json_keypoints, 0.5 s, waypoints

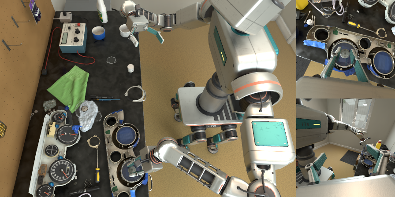R 470 -81 1073, -40 91 -7, 86 41 30, 144. L 584 473 829, 55 8 -83, 16 -99 2, 35. Camera 567 684 1838, -7 -50 -86, -100 7 4
{"right": {"points": [518.3, -190.3, 1081.4, 398.9, -114.2, 1049.0, 540.6, -47.6, 1097.4]}, "left": {"points": [518.1, 464.1, 928.4, 588.5, 446.0, 829.1, 579.4, 500.3, 828.0]}}

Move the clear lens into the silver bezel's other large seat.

{"right": {"points": [518.2, -190.4, 1081.6, 398.7, -114.3, 1049.1, 540.5, -47.7, 1097.6]}, "left": {"points": [517.1, 464.7, 923.4, 588.6, 441.1, 824.3, 577.7, 506.4, 823.0]}}
